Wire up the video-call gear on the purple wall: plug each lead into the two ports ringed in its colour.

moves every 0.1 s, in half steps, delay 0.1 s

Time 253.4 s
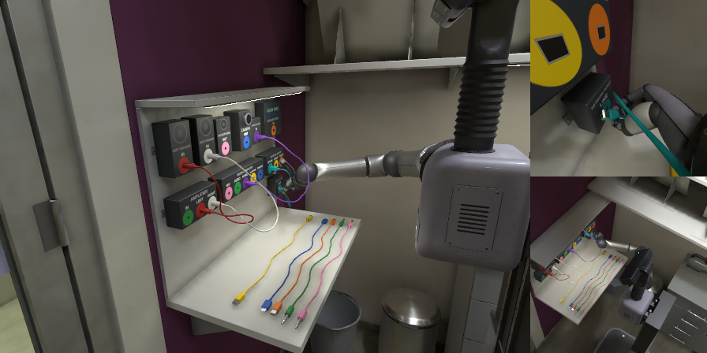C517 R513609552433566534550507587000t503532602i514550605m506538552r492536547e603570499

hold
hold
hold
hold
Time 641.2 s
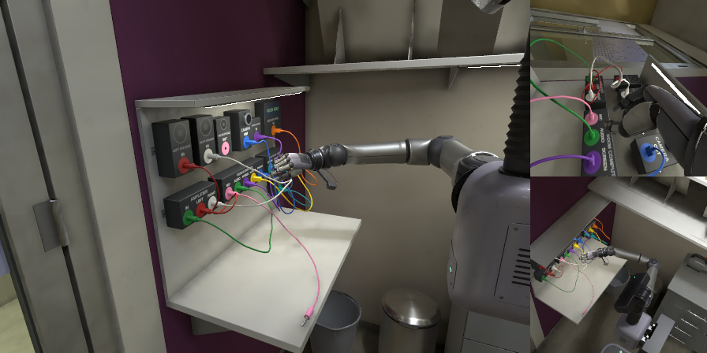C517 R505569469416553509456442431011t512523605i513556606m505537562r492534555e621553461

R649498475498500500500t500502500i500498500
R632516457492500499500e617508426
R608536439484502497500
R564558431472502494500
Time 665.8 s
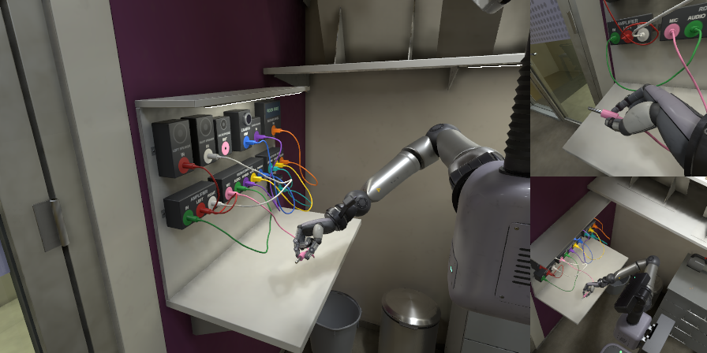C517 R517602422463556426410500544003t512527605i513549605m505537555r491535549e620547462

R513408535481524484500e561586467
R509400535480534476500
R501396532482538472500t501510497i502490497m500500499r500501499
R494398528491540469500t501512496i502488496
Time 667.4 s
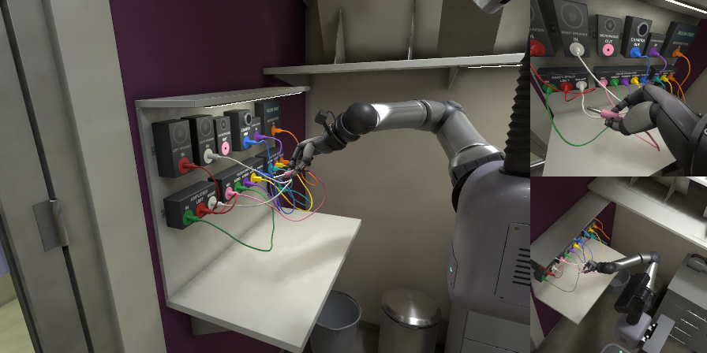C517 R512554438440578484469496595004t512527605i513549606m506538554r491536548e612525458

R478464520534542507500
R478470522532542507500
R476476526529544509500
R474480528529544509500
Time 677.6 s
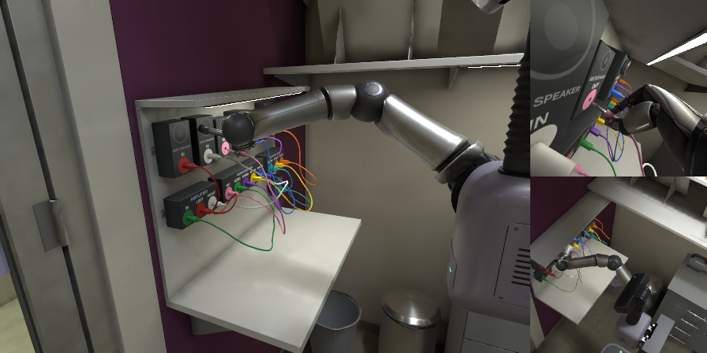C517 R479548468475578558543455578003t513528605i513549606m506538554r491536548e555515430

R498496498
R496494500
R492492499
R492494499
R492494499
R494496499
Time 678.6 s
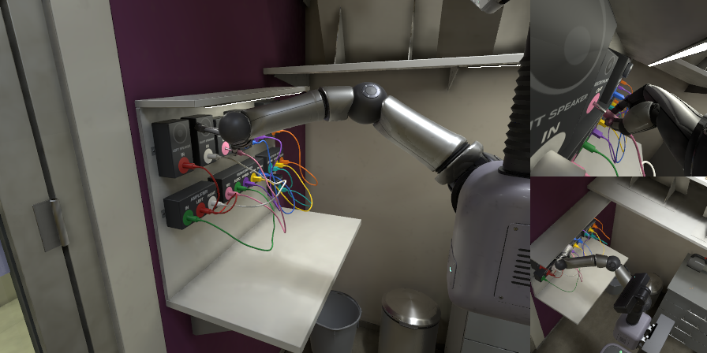C517 R477547468475578558543455579003t513528605i513549606m506538554r491536548e553516429

R500496496504498504500
R501492494505496510500
R501490494507494515500t499508498
R501488494509494517500
R500490496508494519500
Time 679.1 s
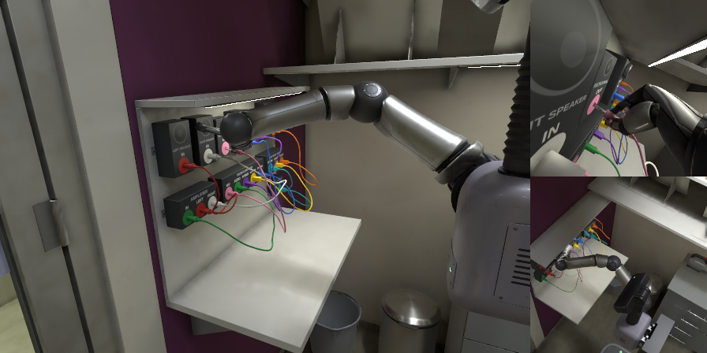C517 R477547468472576559543455578003t513528605i513549606m506538554r491536548e554515429

R498492496510492521500
R496494498512492523500
R494498499512492523500t502509498
R494500501512492523500
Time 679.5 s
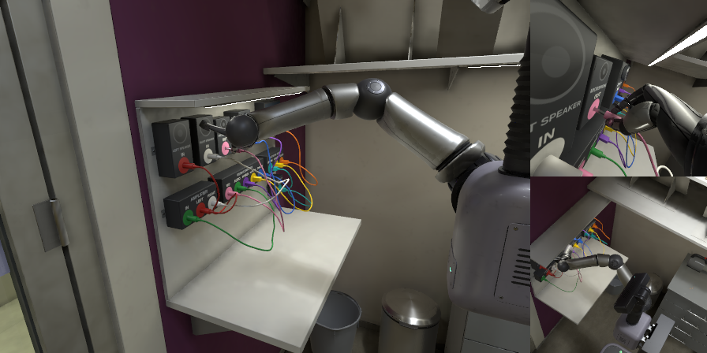C517 R477546468462569561545456578003t511528605i513548606m506538554r491536548e557514431

R494500503512492523500
R496502504509492517500t501505498m500499501
R496504504505496510500i501495498r500499501
Rt501505498i501494498
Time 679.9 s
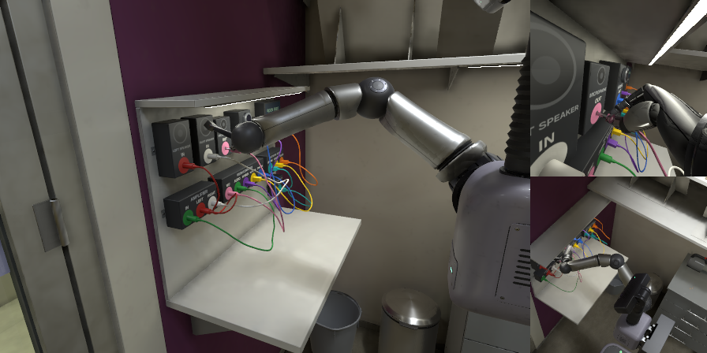C517 R475545468451560564547456577000t513533604i514544604m506538554r491536548e558513432

Rt501506498i501493498
Rt500507497i501492497
Rt501508497i502491496
Rt501509497
R498502500t500504498i500496498m500500502r500500501
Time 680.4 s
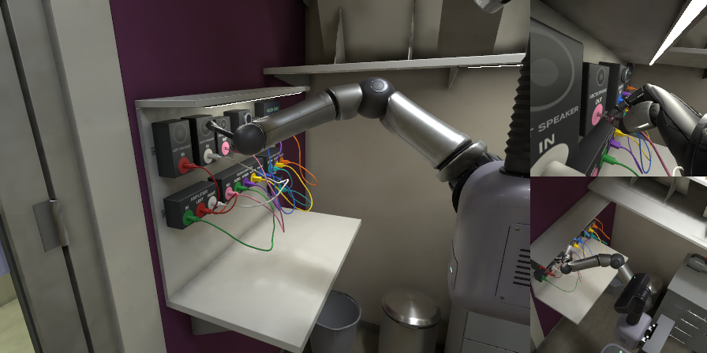C517 R475545468449558564547457577000t513533603i515543604m506537555r491535549e558513433

Rt500496500i499506500m500500505r500499504
R500504500t499490501i498512501r500499505
Ri498512502r500500505
R502506498t499491501m499500502r500499503
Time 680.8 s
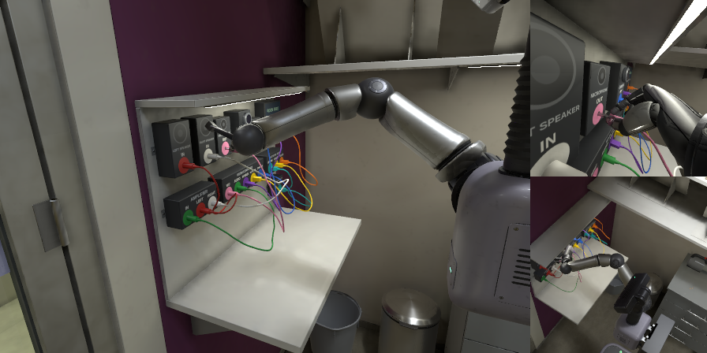C517 R475545469450558564547457577003t513528603i514550604m506537559r491534553e558513433

R504504498t500496501
R504506498t500499501m500500502
R504506498
Rt500501500
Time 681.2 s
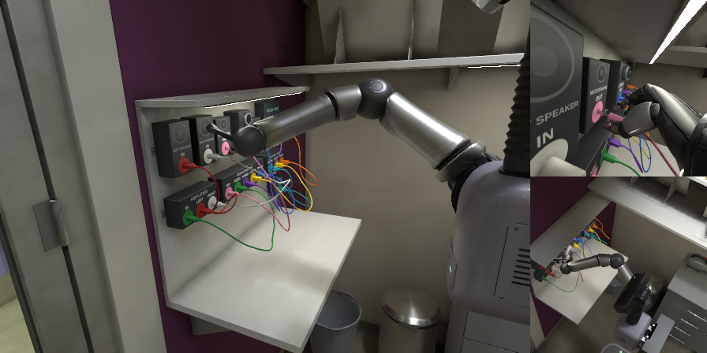C517 R475547469450558564547457577011t512523605i512556606m505537561r491533555e558514433

Rm500500501
hold
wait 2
R504500494
R511502493
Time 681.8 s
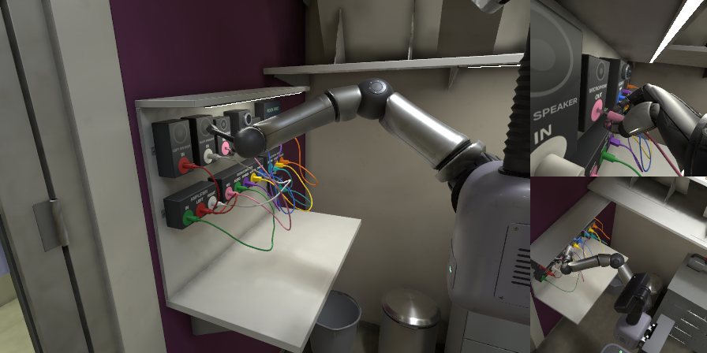C517 R475547469450559564547457577011t512523605i512556606m506537562r491533555e558514433

R515504491
R515506491
R511504493
R506502495
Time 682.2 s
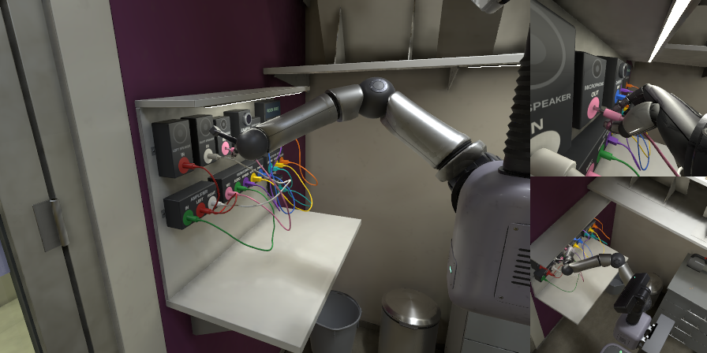C517 R477548468450559564547457577011t512523605i512556606m506537562r491533555e559513434

hold
Rt500505500i501494500
Ri501493500
Rt500505500i501493500
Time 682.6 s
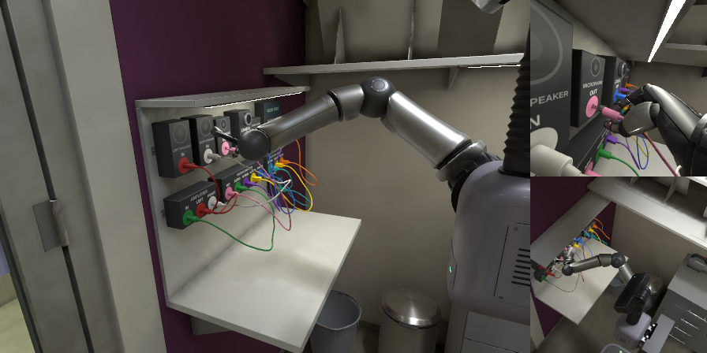C517 R478548468450559564547457577006t512526605i513552606m506537562r491533555e560513434

Rt500505500i501493500
Rt500503499i500496499
Rt501507498i501492497m500500499r500501499
Rt501510496i502490495m500500497r500500497
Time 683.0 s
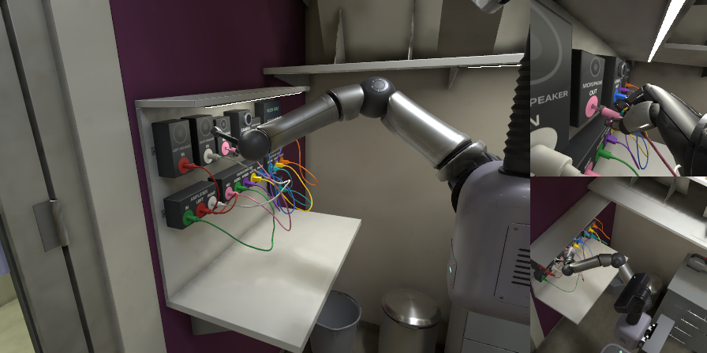C517 R478548468450559564547457577003t512527605i513549606m505537562r491533555e560513434

hold
Rt501511496i502489496m500500497r500500498
Rt501511497m500500497r500500498
Rt501509498i501491498r500500498
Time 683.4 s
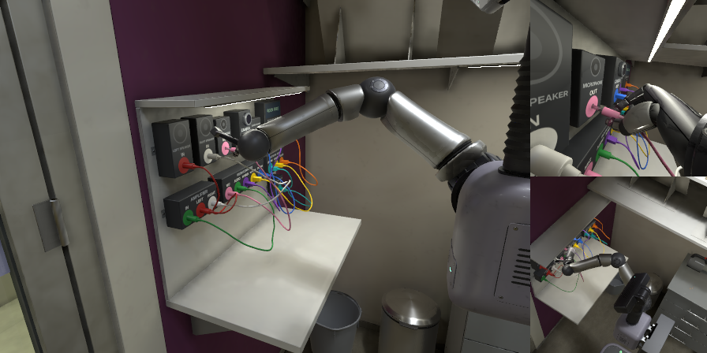C517 R478548468450559564547457577001t512529604i514548605m506537558r491534552e560513434

Rt501507499i501494499m500500497r500500498
Ri501493498r500501498
hold
Rr500501499
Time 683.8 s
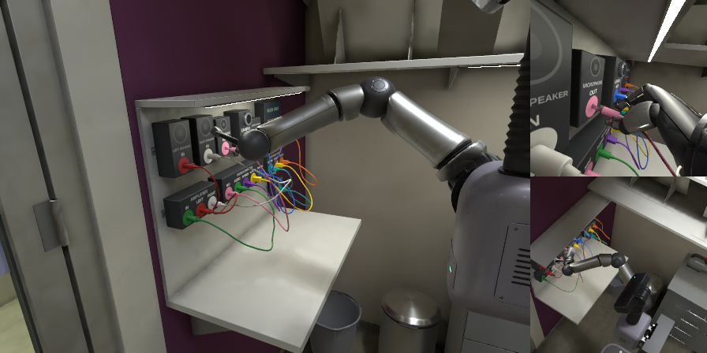C517 R478548468450559564547457577001t513529605i514548606m506537556r491534550e560513434

hold
Rt501509497i501492497
R500496498t501511497i501490497m500500499r500501499
R500494498m500500498
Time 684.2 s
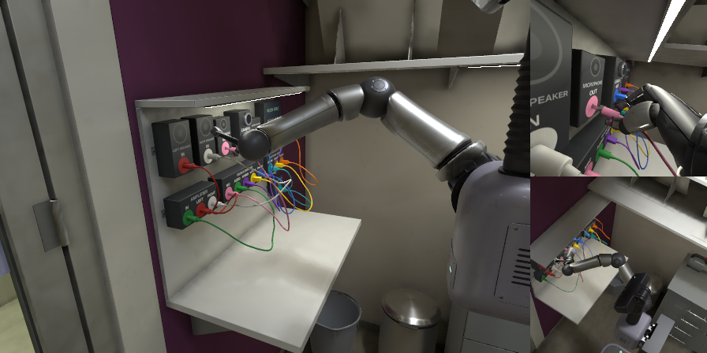C517 R478548468450559564547457577001t513529605i514547606m506537555r491535549e560513434

R500492500r500501498
R498490500i502490496m500501498
R494492501
R488494505
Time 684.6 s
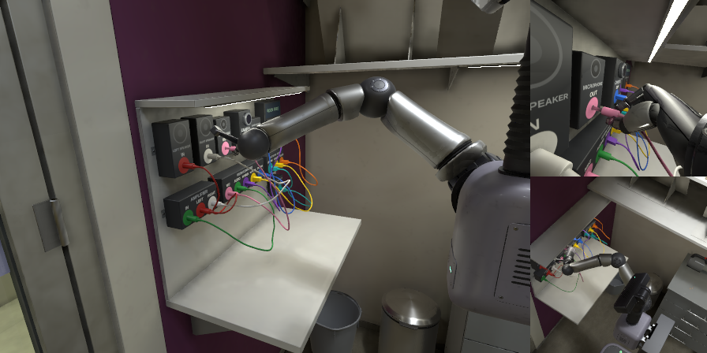C517 R478548468450559564547457577000t512530604i514545605m506538553r491536547e560513434

R481496506t502510497i501491497
R477498506t503512496i502490496
R477498506t503514495i502488495
Rt505515495i503486494
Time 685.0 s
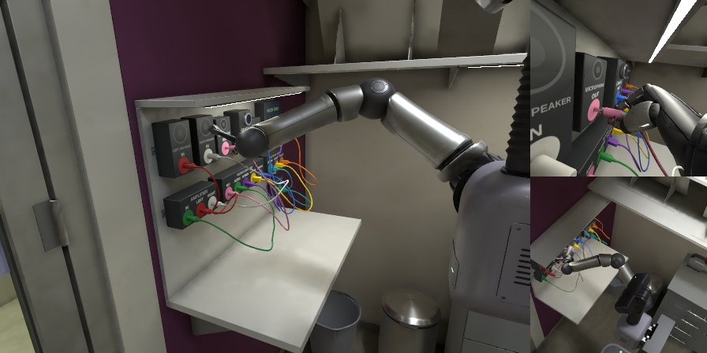C517 R477547469450559564547457577000t509533604i514543605m506538552r491536547e558514433

Rt505516494i503484493
Rt506518493i504483492
hold
hold
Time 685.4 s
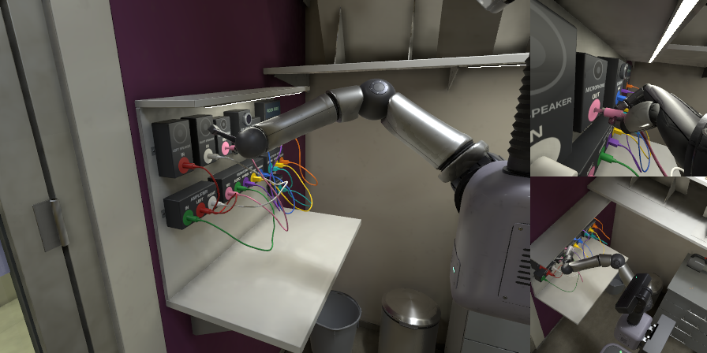C517 R477547469450559564547457577000t509533603i514543605m506539551r491536546e558514433

hold
R492498499
R500498498i503483492
R502498498t505511496i502490495m500500502r500499502
Rt504499499i500503499m500499504r500498505
Rt503491501i498511501m500498509r500499506
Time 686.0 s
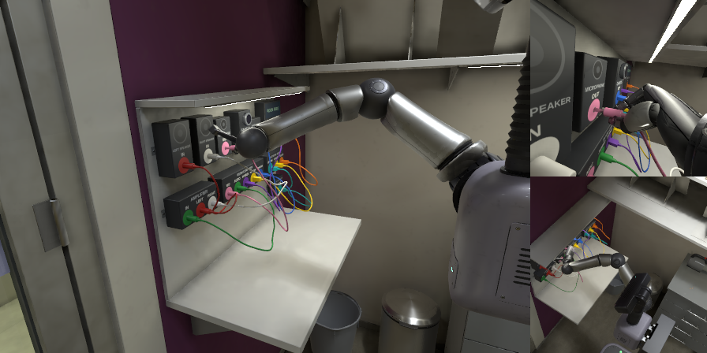C517 R477548469450559564547457577000t509533603i514543605m506539552r491536547e559513434

Rt503490501i498513501m500498507r500500507
Rt503491501i499511501m500499506r500500507
Rt502494500i499505500m499500503r500499506
Rt501499500i500501500r500499502
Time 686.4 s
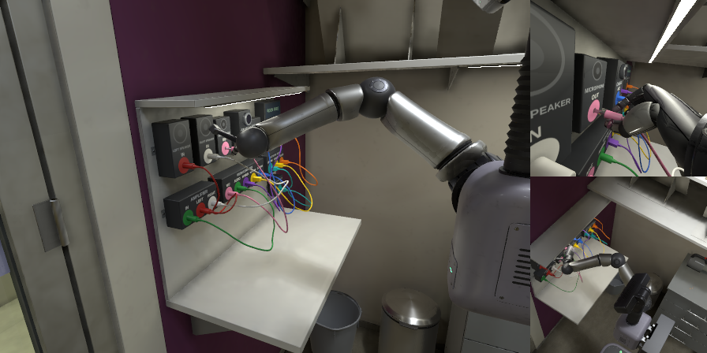C517 R477547469450558564547457577010t512524604i513555605m506537559r491535554e559513434

Rt500501500i500499500m500500502r500499499
R503496494
R505494492
R515494485
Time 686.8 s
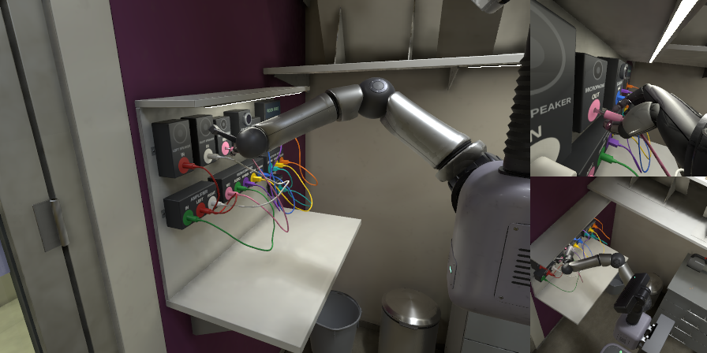C517 R477547470450559564547457577011t513523604i513556605m505537562r491533556e559513434

R524496478
R524498480
R517498485
hold
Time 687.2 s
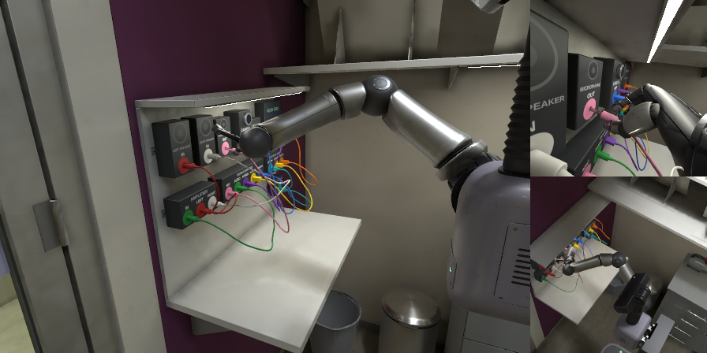C517 R479547467450558564547457577011t513523604i513556605m506537562r491533556e561512434

hold
hold
hold
hold
